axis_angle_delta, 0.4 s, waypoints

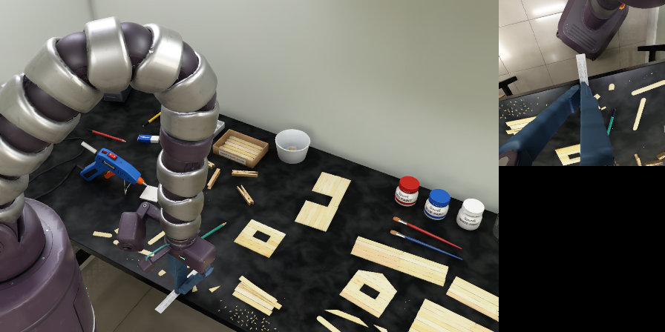R 342 51 762, -5 7 -100, -67 74 9, 0. Camera 304 -721 1807, 18 72 -67, 97 -25 0

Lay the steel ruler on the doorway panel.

position: -0.9 -0.4 1.0; rotation: -0.05 0.46 -0.88 0.9; gripper: 2.2
